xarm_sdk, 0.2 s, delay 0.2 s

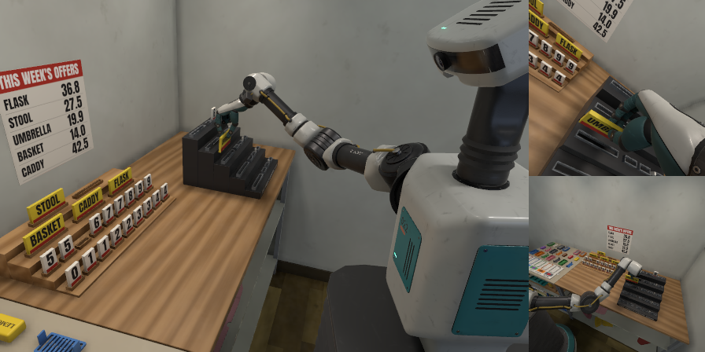R 488 -699 208, 7 -2 -100, 98 -19 7, 4, tips 15 36 124, 23 55 125, 6 55 125, -10 43 56, -22 42 51. Base. Camera 317 429 619, 1 -90 -44, -99 -6 9
arm.set_servo_cartesian([487.9, -699.2, 208.2, 175.9, 0.2, 79.2])
arm.set_gripper_position(31)
arm.move_thumb(14.6, 36.4, 124.1)
arm.move_index(23.3, 54.7, 125.0)
arm.move_middle(6.4, 55.3, 125.0)
arm.move_ring(-10.0, 42.5, 56.1)
arm.move_little(-21.8, 41.5, 50.9)
base.move(0.0, 0.0, 0.0)

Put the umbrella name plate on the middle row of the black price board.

arm.set_servo_cartesian([477.3, -714.1, 179.5, 175.9, 0.1, 79.7])
arm.set_gripper_position(0)
arm.move_thumb(16.0, 47.4, 120.4)
arm.move_index(22.2, 49.3, 122.9)
arm.move_middle(6.1, 49.6, 122.5)
arm.move_ring(-10.5, 42.0, 56.7)
arm.move_little(-21.1, 40.7, 51.6)
